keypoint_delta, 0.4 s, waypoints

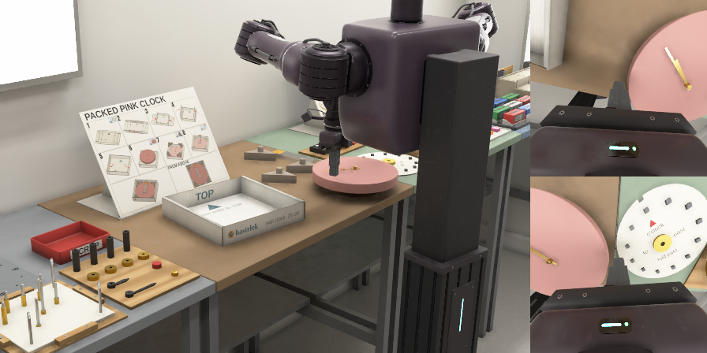R 350 702 2294, 0 100 0, 52 0 85, 0. L 197 705 2041, -1 100 0, 52 1 85, 0. Base. Camera 802, 0 33 94, 100 -1 0

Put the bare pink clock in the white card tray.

R491520498499499496503499505 L502518499500500502501500501 B500500501
